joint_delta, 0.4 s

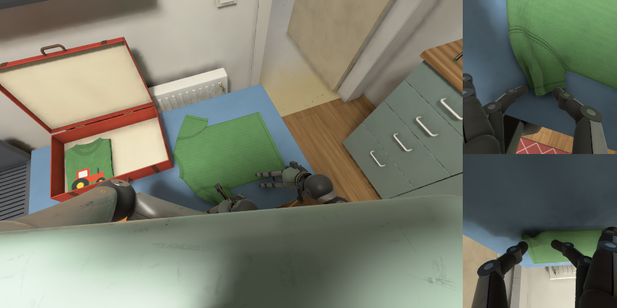R joints -30 4 9 113 -29 -46 -82, 396 -231 33, 55 17 -82, -28 96 1, 38, tips 0 -29 145, 23 100 132, 0 27 146, -23 103 129. L joints 34 9 -116 100 65 -105 169, 281 0 33, 33 21 -92, 52 -86 -2, 40, tips 0 30 145, 23 -102 129, 0 -28 146, -23 -103 129. Torso joints 816. Base. Head -5 64. Camera 114 -6 801, 44 -4 -90, -8 -100 0

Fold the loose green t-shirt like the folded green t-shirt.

R525505501490464444532499t500501500i500503497m500500500r500500500 L476504526478502515477499t500500500i500500500m500500500r500501500 B500500500
